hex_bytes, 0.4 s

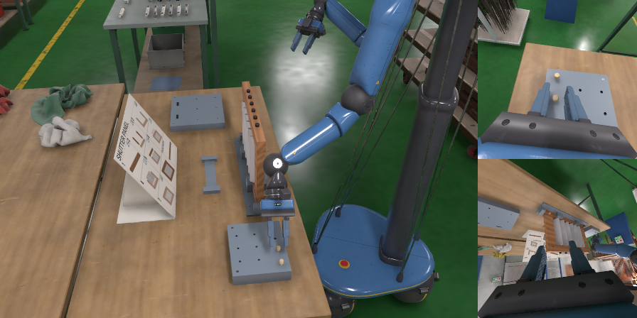R 232 640 1634, -45 68 -58, 79 0 -61, 45. L 97 902 833, 1 70 -71, -100 0 -2, 30. Base. Camera 982, -1 59 81, 100 2 0

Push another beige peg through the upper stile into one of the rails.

80080080080080080085B7A980085A800800800AD4800800800
